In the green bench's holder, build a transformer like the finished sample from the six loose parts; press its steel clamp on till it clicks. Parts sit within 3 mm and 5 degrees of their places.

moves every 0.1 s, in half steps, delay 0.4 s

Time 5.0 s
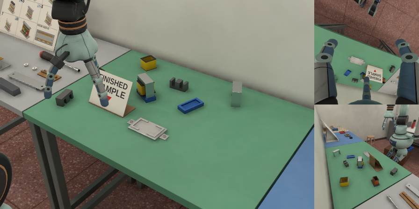C534 R452621447501600500429501571142t500418647i571541647m429541647e428517374

hold
B501501500
B505505500
B510510500
B515516500
B519521500
B523525500
B527528500
B530530500
B532533500
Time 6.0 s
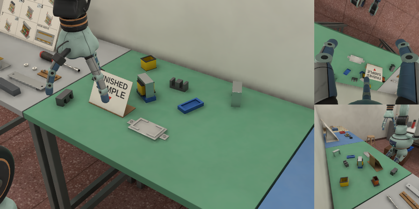C534 R452620452501600500429500571142t500418647i571541647m429541647e428517379

B533535500
B534536500
B535536500
B535537500
B534536500
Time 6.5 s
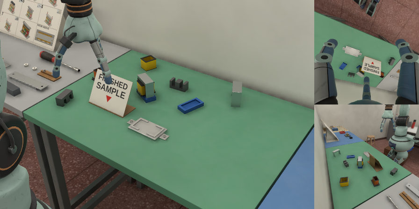C534 R452621474501600500429500571142t500418647i571541647m429541647e427517401

B532533500
B529531500
B526528500
B523523500
B520520500
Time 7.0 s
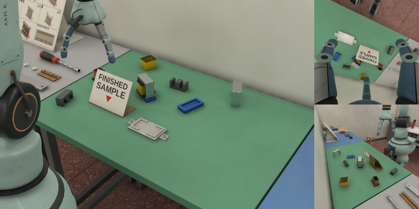C534 R451621501501600500429501571142t500418647i571541647m429541647e427517428

B515515500
B509510500
B504505500
hold
hold
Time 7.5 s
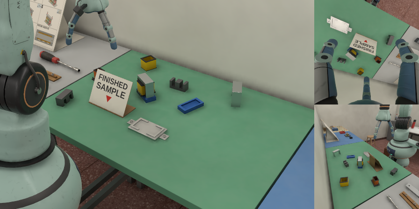C534 R451621521501600500429501571142t500418647i571541647m429541647e427517448

hold
hold
R503502500t500501500i499500500m501500500
R521516498500506500500t500512500i490494500m510494500
R541530498500512500500
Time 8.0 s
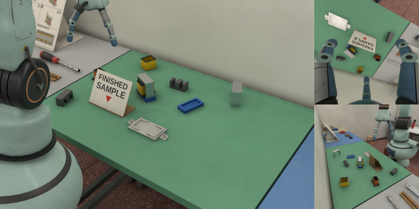C534 R451621525501600500429501571142t500418647i571541647m429541647e426517452

R551536496500522500500t500510499i491495499m509495499
R552536498500532500500t500507499i491495499m509495499
R551536496500538500500t500506500i490495500m510495500
R548532497501538499500t500505500i490494500m510494500
R548532497500538497500t500506500i489494500m511494500
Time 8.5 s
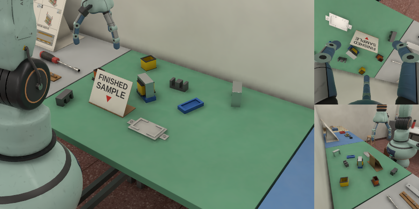C534 R455624524501600500432500574128t500428647i562536647m438536647e428517454

R547534498499538499500t500507500i490494500m510494500
R547534498500538500500t500508500i490494500m510494500
R548534497501536499500t500509500i496497500m504497500
R547532495501536499500t500509500i496497500m504497500
R545532497500538500500t500509500i497498500m503498500
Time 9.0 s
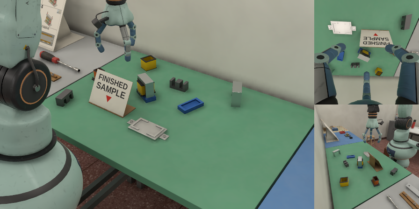C534 R469633523500600500460500592100t500438646i548528647m452528647e433520462

R547532498500538500500t500501500i498499500m502499500
R548534497499536499500t500508499i487493498m513493498
R548534497500536497500t500504500i499500500m501500500
R545532497501536499500t500509499i491495498m509495498
R547532495500538500500t500500501i505503501m495503501
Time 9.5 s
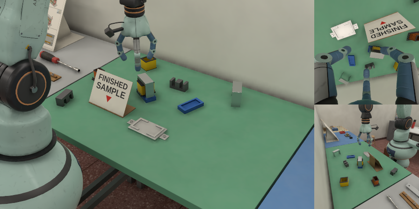C534 R482642522500600500495500600076t500452647i539522647m461522647e441524469

R545532497500538500500
R547534498500536500500
R548534497500536500500t500499500
R548534497500538497500
R547532498500538497500
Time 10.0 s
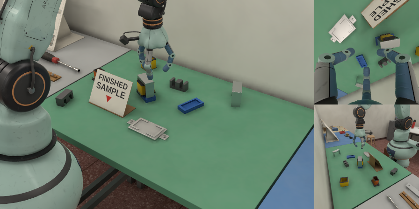C534 R495652521500600500530500595060t500459646i531518646m468518646e451530475

R545534497500536500500
R545538497500536500500
R545544497500536500500
R544550498501532499500
R533552498501520499500
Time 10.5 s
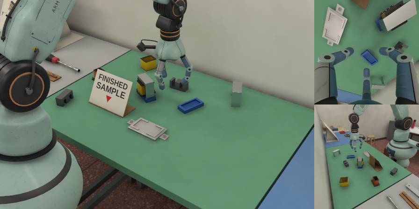C534 R507661520500600500561500579070t500457647i537521647m463521647e460537479

R520548497499510499500
R510530498
R501510501501500499500
hold
hold
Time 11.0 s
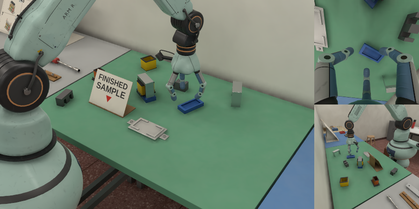C534 R519673519499600500581500558070t500457647i537521647m463521647e471548483

R497516500
R496530501
R496534501
R500530500
R500518500
